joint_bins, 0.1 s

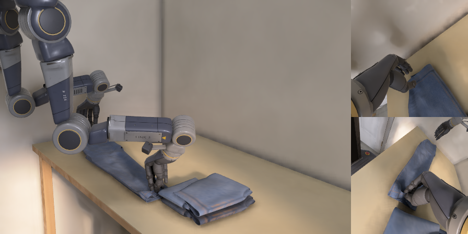R joints 2 14 32 75 24 -107 -119, 377 -252 26, 0 0 -100, 0 100 0, 0, tips 15 39 124, 22 50 126, 6 49 125, -13 47 122, -27 49 109. L joints 32 17 -41 84 -26 -101 92, 444 326 83, -1 0 -100, 0 -100 0, 29, tips 15 -25 125, 21 -69 125, 4 -68 126, -13 -69 122, -28 -71 109. Torso joints 683. Base. Camera -256 -1179 533, 59 77 -24, 80 -60 1

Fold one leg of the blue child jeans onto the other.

128 128 128 127 128 128 128 1 128 128 128 128 128 128 128 128 128 128 128 128 128 128 128 128 128 128 128 128 128 128 76 128 128 128 128 128 128 128 128 128 128 128 128 128 128 128 128 128 128 128
